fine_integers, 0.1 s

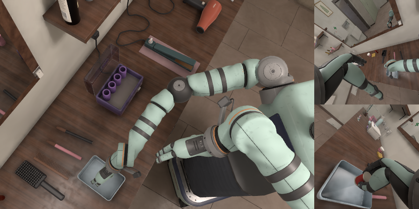R 659 -69 908, 1 -4 -100, 94 35 0, 22, tips 13 22 104, 18 58 105, 3 57 104. L 466 -45 1351, 0 0 -100, -100 0 0, 81, tips 13 10 103, 18 -89 104, 3 -89 105. Camera 636 22 1985, -22 -29 -93, -95 27 15
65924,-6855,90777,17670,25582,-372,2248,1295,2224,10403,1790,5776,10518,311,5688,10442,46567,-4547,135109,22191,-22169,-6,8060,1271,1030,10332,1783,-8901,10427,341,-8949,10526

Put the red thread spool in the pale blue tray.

65987,-6920,90295,17654,25575,-345,752,1369,3587,9984,1716,4637,10222,345,5202,10279,46552,-4597,135115,22192,-22171,-13,8060,1271,1030,10332,1783,-8900,10427,341,-8949,10526
